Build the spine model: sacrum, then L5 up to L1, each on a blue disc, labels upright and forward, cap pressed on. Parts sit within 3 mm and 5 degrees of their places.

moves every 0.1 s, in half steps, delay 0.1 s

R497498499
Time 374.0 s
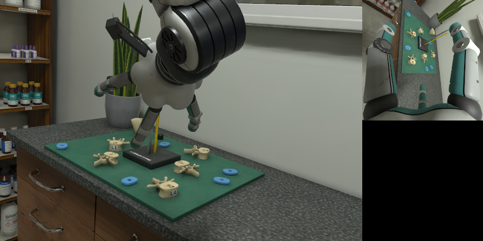C514 R490525394476544587597501526158t500410647i585472647m553573647r447573647l415472647e440419348

B503502500
B511508500
B523516500
B533523500
B540528500
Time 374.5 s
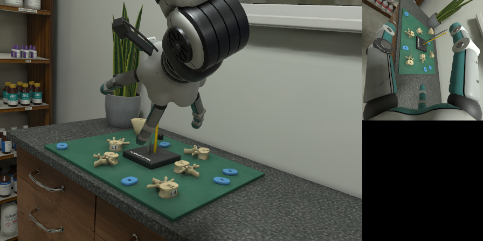C514 R492525400477544587597501525158t500410647i585472647m553573647r447573647l415472647e443419354

B543530499
B543530499
B540528500
B533523500
B524517500
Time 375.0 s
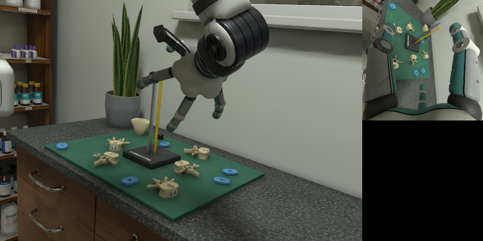C514 R505525429476544587597502525158t500410647i585472647m553573647r447573647l415472647e456419382

B514510500
hold
hold
hold
hold
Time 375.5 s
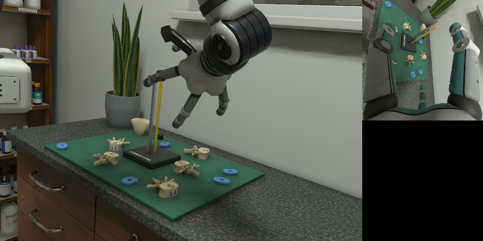C514 R506525431477544587597501525158t500410647i585472647m553573647r447573647l415472647e457419386

hold
hold
hold
hold
hold
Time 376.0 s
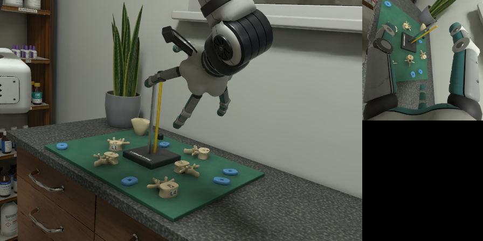C514 R507525432477544587597501525158t500410647i585472647m553573647r447573647l415472647e457419386

R497506499e500506500
R497518499e500520500
R497530499e500534500
R499540498e502542499
R499550498e506548499
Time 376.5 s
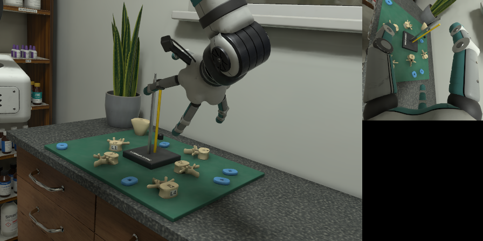C514 R507531432477544587597501525158t500410647i585472647m553573647r447573647l415472647e458423386

R497550499e506548499
R497544499e502542499
R497538499e500540500
R497538499e498540501
R497540499e500542500
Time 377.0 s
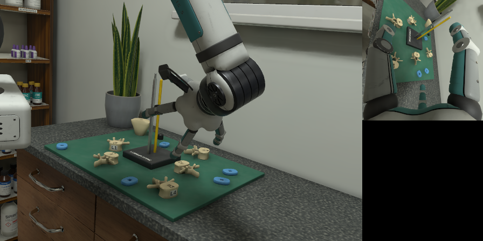C514 R507544432477544587597501525158t500410647i585472647m553573647r447573647l415472647e459435386

R497538499e498540501
R497538499e500540500
R497536499e498540501
R497536499e498540501
R497530499e494538501
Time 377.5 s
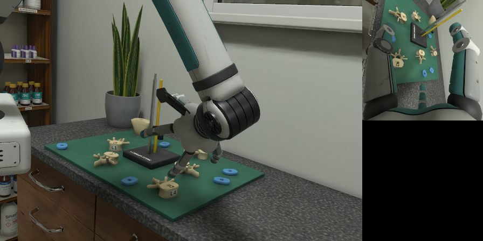C514 R507556432477544587597501525158t500410647i585472647m553573647r447573647l415472647e458449386

R497520499e492528502
hold
hold
hold
hold
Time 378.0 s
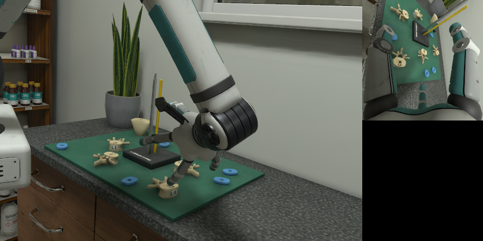C514 R507558432477544587597501525158t500410647i585472647m553573647r447573647l415472647e457452386

hold
R501498502497500499500t500502500i498501500m499498500r501498500l502501500
R502498504495500498500t500506500i494502500m497495500r503495500l506502500
R505498509489498497500t500509500i492503500m495493500r505493500l508503500
R510498515482498496500t500510500i491503500m494492500r506492500l509503500
R520494526474498493500t500509500i491503500m494492500r506492500l509503500
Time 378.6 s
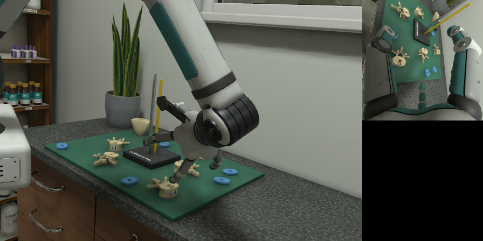C514 R508558433477548584597501526151t500416647i579474647m549568647r451568647l421474647e456451387

R527490535468498490500t500507500i490503500m494492500r506492500l510503500
R534484548462498484500t500505500i490503500m494492500r506492500l510503500
R539480557463498481500t500505500i490503500m494491500r507491500l510503500
R534478552468498483500t500506500i490503500m494491500r506491500l510503500
R525482539477498487500t500507500i490503500m493491500r506491500l510503500
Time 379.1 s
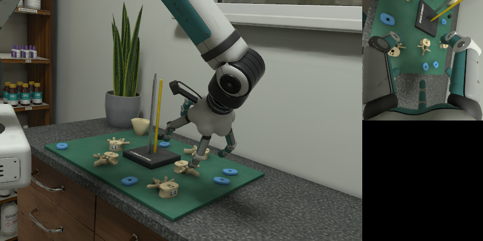C514 R516556443482573565596498528122t500428647i564479647m540555647r460555647l435479647e449446397

R513490520489500492500t500508500i490503500m494492500r506492500l510503500
Rt500508500i496501500m497497500r503497500l504501500
Rt500509500i496501500m498497500r502497500l504501500
Rt500498500i498501500l502501500
Rt500505499i486505498m491488498r509488498l514505498
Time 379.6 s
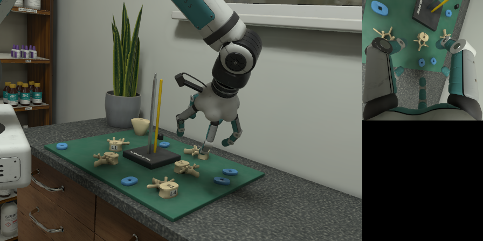C514 R520554449487581557596496529099t500440647i554482647m533546647r467546647l446482647e446445400

Rt500501500i499501500m499499500r501499500l501501500
R496498497t500504500r499502500
Rt500503500
Ri503499500l497499500
hold
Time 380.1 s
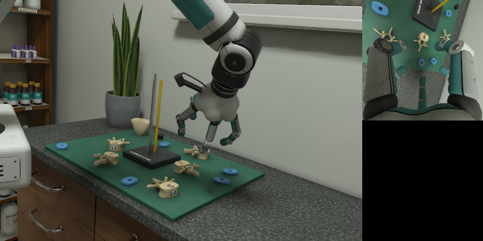C514 R520554449487581557596495529092t500445647i551484647m531543647r468544647l449484647e446445400

R499498498
hold
R503494510496500497500
R510486528491500491500
R520476555485498485500
R526470579481496481500
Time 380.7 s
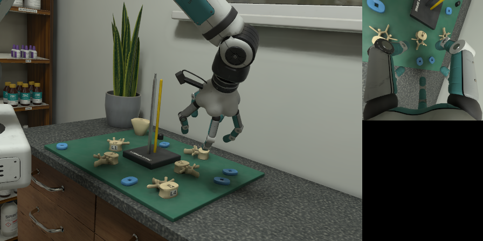C514 R522553453490584553595493529092t500445647i552483647m532543647r468544647l448483647e445444401

R526466597483496480500
R519466605485496481500
R508470606489494483500
R497476607493494486500
R488480608494492489500
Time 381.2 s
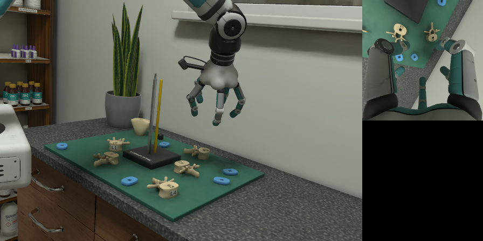C514 R527545480503591540591481536092t500445647i552483647m532543647r468544647l448483647e443445411

R479486606495492491500
R469494604495490494500
R459500603495490496500
R453506599495490498500
R446512596494490501500
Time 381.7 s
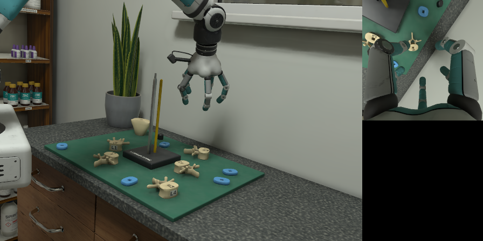C514 R519544510505593535587478545092t500445647i552483647m532543647r468544647l448483647e443449424

R439518591492490502500
R434522586490490503500
R429526580488490502500
R424530576486490503500
R420532571485492501500
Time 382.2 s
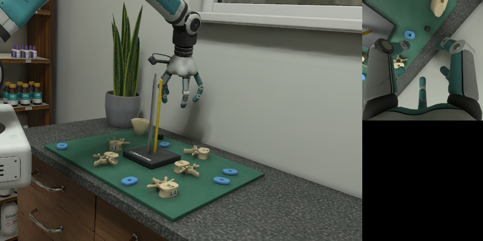C514 R501550534501597525582485555092t500445647i552483647m532543647r468544647l448483647e442457439

R418536568483494502500
R417540561482494500500
R421544552482494500500
R430544543484496499500
R441546533487496500500
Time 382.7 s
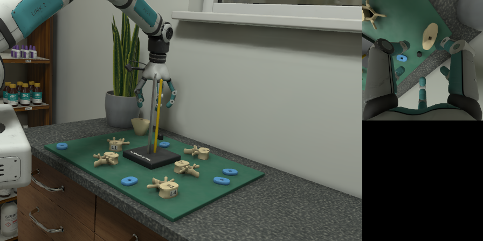C514 R480562551499600508579496561092t500445647i552483647m532543647r468544647l448483647e437469456

R454544524490496498500
R467538515493498499500
R478530509496500500500
R488524504
R494516501
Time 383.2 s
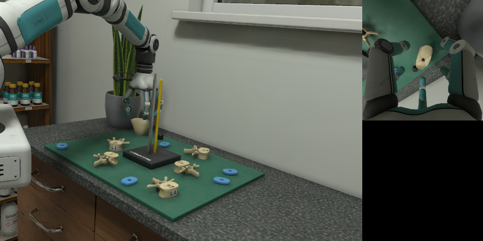C514 R470573556500600500578500562092t500445647i552483647m532543647r468544647l448483647e434479465

R496508497
R498504496
hold
hold
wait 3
R500496496
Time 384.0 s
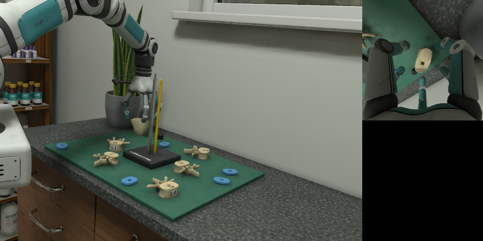C514 R469575556499600500578500562092t500445647i552483647m532543647r468544647l448483647e434481466

hold
R500496496
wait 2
R504504498499500498500
R509512500
R511520499
R511526499
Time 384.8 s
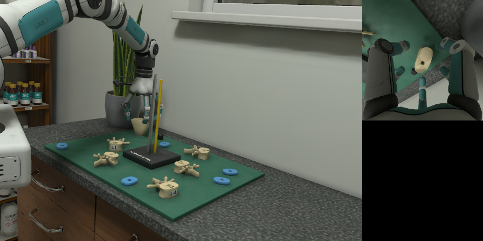C514 R471577557500600499578500562092t500445647i552483647m532543647r468544647l448483647e434482466

R506528499502498499500
R504528498
R501520497
R500510496
R498504496
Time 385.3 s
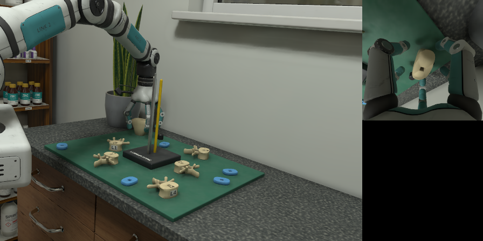C514 R472584557501600500578500563092t500445647i552483647m532543647r468544647l448483647e436486468

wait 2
Rt500502500i498500500m499498500r501499500l502500500
Rt500505500i495501500m497496500r503496500l505501500
Rt500508500i492503500m495493500r505493500l508503500
Rt500510500i490503500m494491500r506491500l510503500
Rt500511500i489504500m493491500r507490500l511504500
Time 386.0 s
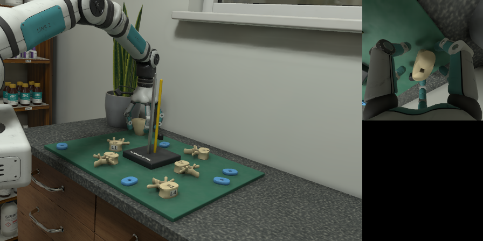C514 R472585557501600500578500563084t500450647i548484647m529540647r471540647l452484647e436486468

Rt500511500i489504500m493490500r507490500l511504500
Rt500511500i489504500m493490500r507491500l511504500
Rt500511500i488504500m493490500r507491500l511504500
Rt500511500i500500499m493491500r507491500l511503500
Rt500499499m493491499r500499499l512503499
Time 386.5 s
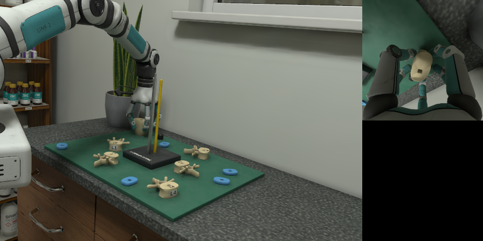C514 R472585557501600500578500563050t500467647i533490648m519526647r480527647l468490647e436486468

Rt500498499m493490499l500500499
Rt500506498i489502498m498497498r503492497l504502497
Rt500511497i485503496m498497496r506489496l508503495
Ri487503497l510504496
Rm498497498
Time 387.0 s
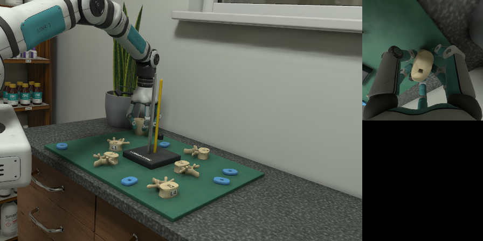C514 R472585557501600500578500563040t500469647i535491647m512517646r482526647l473490646e436486468

Rt500507498
Rl508503497
hold
hold
R501494497
R501490497500498500500
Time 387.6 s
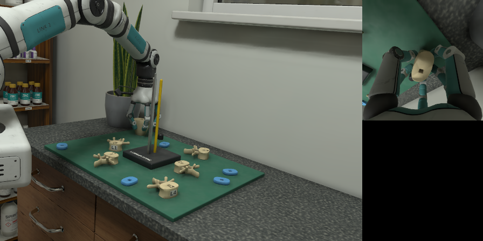C514 R472585557501600500578500563040t500470647i535491647m512517645r482527647l473491647e436486468

R502488495500488500500
R502486495500478500500t500508497i487501496m498498499r506489496l508504497
R503486494498466501500
R505488493497454499500
R505492493499446498500
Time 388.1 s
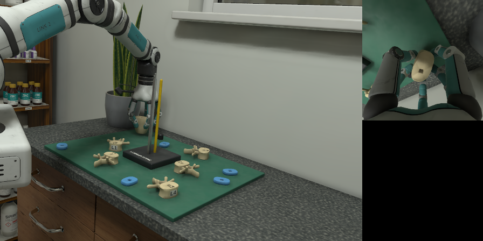C514 R473582556500600499566500575040t500470647i535491647m512517645r482527647l473491647e436485467

R505494493500440500500
R507494492498440501500
R507494492497440499500
R505494493499438498500
R505494493499438498500
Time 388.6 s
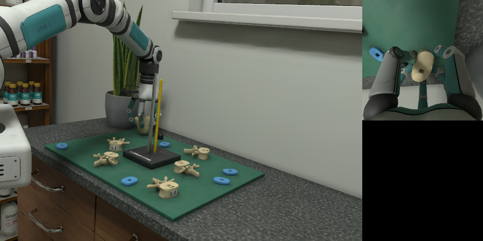C514 R475581555501600498518502598040t500470647i535491647m512517645r482527647l473491647e436485467

R507494492499440498500
R505496493499440498500
R505496493499440498500i486501496m498498499r507489496l507504497
R504496491499440498500
R506496490499440498500
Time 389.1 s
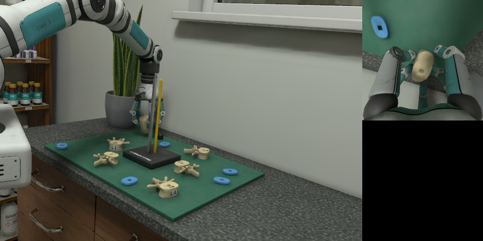C514 R477581554504600499461503592040t500470647i535491647m512518645r483527647l473491647e437483466

R507496492499438498500
R505498493501438497500
R505498493501440497500
R505498493501440497500
R505500493499442498500
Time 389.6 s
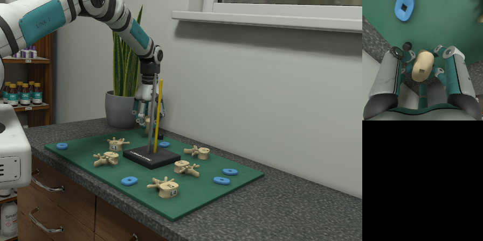C514 R479581553506600501417504556040t500470647i535491647m512518645r483527647l473492647e437481465

R505502493500452500500
R505504493502462499500
R503504494502476499500
R502502495500488500500
R500500496500494500500
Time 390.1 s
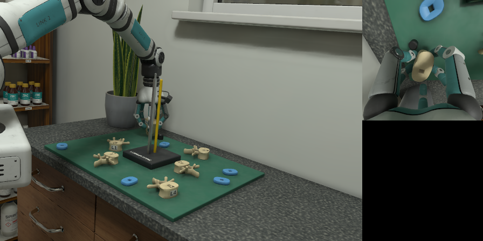C514 R480582552505600504402505518040t500470647i535491647m512518645r483527647l473492647e437480464

hold
hold
R499498498t500508497i487502496r506488495
R501502497
R501504497499500503500
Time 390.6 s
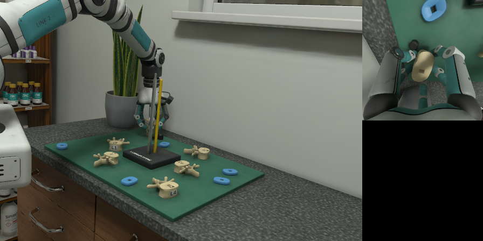C514 R480583552505600504401505516040t500470647i535491647m512518645r483527647l473492647e438480464

R501506497500500504500
R501506497
R500504496499500503500
hold
hold
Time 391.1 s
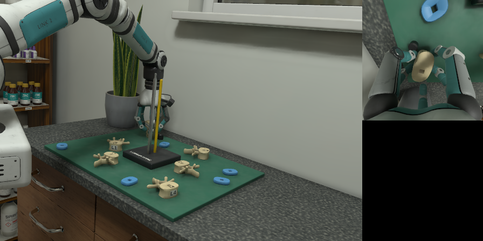C514 R481585552502600503401502516040t500470647i535491647m512518645r483527647l473492647e439482464

R499500498t500506498i490501497m498499499r505491497l505502498
Rt500502499i497500499m499500499r502497499l502501499
Rt500499500i501500500m501500500r499500500l499500500
Rm501500500
Rt500499500m501501500r499500500l499500500
Rt500499500i501499500r499501500l499500500
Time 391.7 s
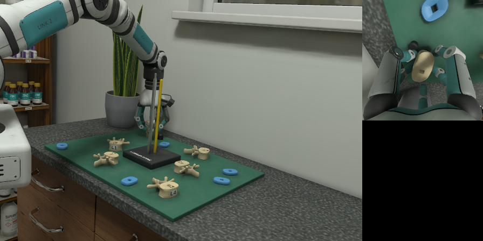C514 R481585552502600503401502516042t500469647i536492647m513518645r482528648l472491647e439482464

Rt500497500i503498500m502503500r498503500l497499500
Rt500494500i505497500m505508501r496504500l493498500
Rt500492500i507496499m509513501r494505499l491497500
Rt500490500i508495499m510514501r493506499l489496500
Rt500490499i509495499m510513500r493508499l489496499
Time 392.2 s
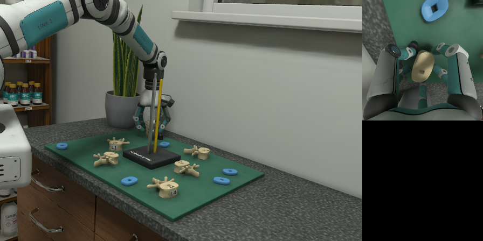C514 R481585552502600503401502516059t500461647i542488647m520528646r477533647l464489647e439482464

Rt500489500i510496500m509511501r493509500l489496500
Rt500489500i510496500m508510500r493509500l489496500
Rt500493500r496505500
Ri503499500
Ri499500500
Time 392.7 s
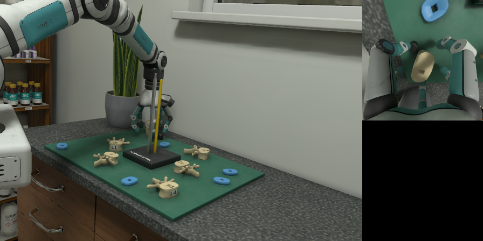C514 R481585552502600503401502516091t500446647i555482647m531543647r468544647l449484647e439482464

Ri498501500
Ri497501500
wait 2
R498490496
R498484496
R498474496
R498468496t500498500i501500500m501501500r499502500l498499500
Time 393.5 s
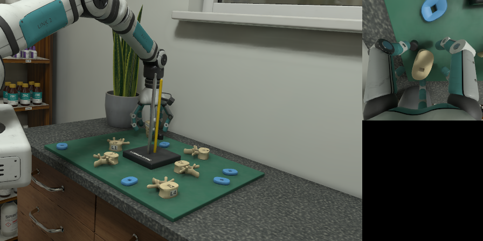C514 R481583552502600503401502516093t500446647i552483647m532544647r468544647l449483647e439481464

R495466496t500495500i504499500m503504500r497504500l495498500
R492468493501500497500t500492500i508497500m505507500r495507500l492497500
R489474492t500490500i510497500m506509500r494509500l490497500
R487482489501500497500t500489500i511496500m507509500r493509500l489497500
R487486489503500496500t500489500i511496500m507509500r493509500l489497500
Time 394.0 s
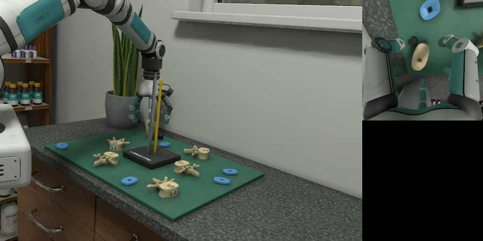C514 R479576551504600504401503516112t500436647i561480647m537552647r463552647l439480647e437477462

R486488490502500495500t500489500i511496500m507509500r493509500l489497500
R483488489502500495500t500489500i511497500m507509500r493509500l489496500
R483490489t500489500i511497500m507509500r493509500l489496500
R483490489503500496500t500489500i511497500m506509500r493509500l489496500
R483492489502500495500i509497499m506508499r494508499l491497499
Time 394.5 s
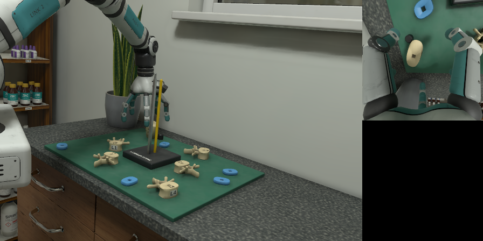C514 R475573548508600505401507516148t500418647i578475647m549566647r452566647l422474647e433471459

R483492489502502495500t500494500m503505500
R485494488502502495500i502499500
R483496489502500495500l499500500
R480498488
R483500489503500496500
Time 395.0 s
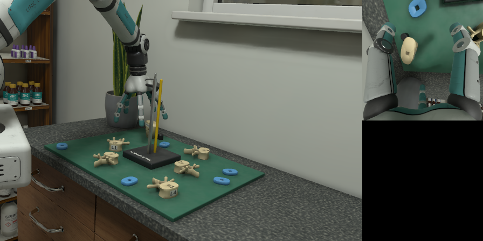C514 R470572546513599507402512516158t500410647i586472647m553573647r447572646l414472646e429465456

R486504490502500495500
R488508490
R492510493
R495510496
R495508496
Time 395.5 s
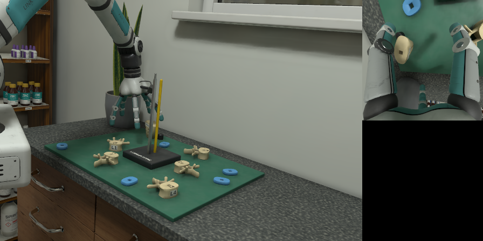C514 R468575544515599507402514517158t500410647i585472647m553573647r447572646l414472646e428464455

R498504496
hold
hold
hold
R498506496502500499500
R500516496
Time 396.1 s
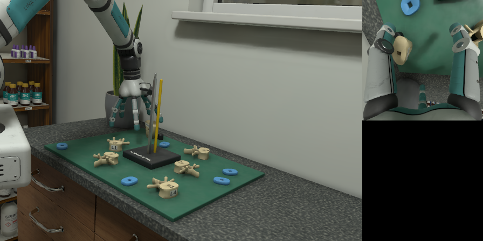C514 R467576544515599507402514517158t500410647i585472647m553573647r447572646l415472646e428464455

R500524496
R500528496
R500524496
R499514498
R499504498
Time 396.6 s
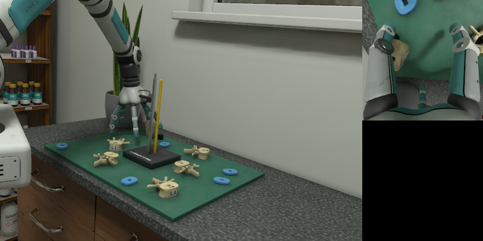C514 R467583544515598508402514517158t500410647i585472647m553573647r447572646l415472646e428466457

hold
Rt500502500i499500500m499499500r502498500l502501500
R500498496500498500500t500506500i495502500m497496500r504495500l505502500
Rt500509500i492503500m495493500r505493500l508502500
Rt500510500i491503500m494492500r506492500l509503500
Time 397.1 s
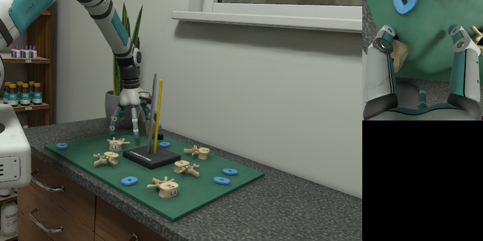C514 R468584544515598508402514516155t500414647i582473647m550570647r450568647l419474647e429467457

R499496498t500509500i491503500m494492500r506492500l510503500
Rt500507500i490503500m494492500r506492500l510503500
Rt500497500i490503499m494492499r506491500l498499500
Rt500492499i490503499m494492499r507491500
Ri490503500m494492500r506492500l497497500
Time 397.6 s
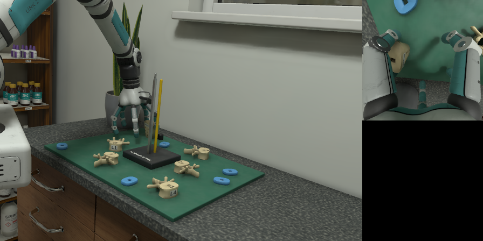C514 R468583544515598508402514516129t500421647i566479647m541556647r459555647l426478647e429467457

Ri495502500m497496500r503496500
Rt500499500i495502500m497496500r502497500
Rt500511501i496501500m498496500r503496500l506501501
Rt500509500i499500500m500499500r501499500l501500500
Rt500510500i499500500m499499500l504501500
